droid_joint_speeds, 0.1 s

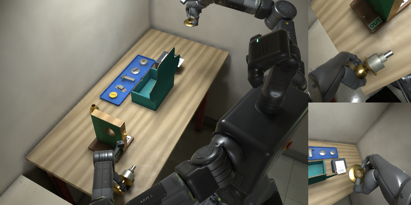R joints 115 56 -99 89 -109 84 -120, 552 -377 1191, 0 0 -100, 87 -49 0, 22, tips 17 21 107, 17 71 108, 7 45 63, -10 43 56, -22 41 51. L joints 49 70 -74 108 68 -72 55, 322 336 840, -56 -15 -81, -78 -21 58, 42, tips 14 -16 124, 24 -72 125, 6 -75 125, -10 -40 58, -21 -40 53. Torso joints 360. Base. Camera -145 623 1939, 46 -49 -74, -73 -68 0

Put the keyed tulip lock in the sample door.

[0.00, 0.00, 0.00, 0.00, 0.00, 0.00, 0.00, 0.93, 0.000, 0.000, 0.000, 0.000, 0.000, 0.000, 0.000, 0.000, 0.000, 0.000, 0.000, 0.000, 0.000, 0.000, 0.000, -0.34, 0.39, -0.07, 0.76, -1.31, 0.59, 0.90, 0.72, 0.000, 0.000, 0.000, 0.000, 0.000, 0.000, 0.000, 0.000, 0.000, 0.000, 0.000, 0.000, 0.000, 0.000, 0.000, 0.000, 0.000, 0.000, 0.00]
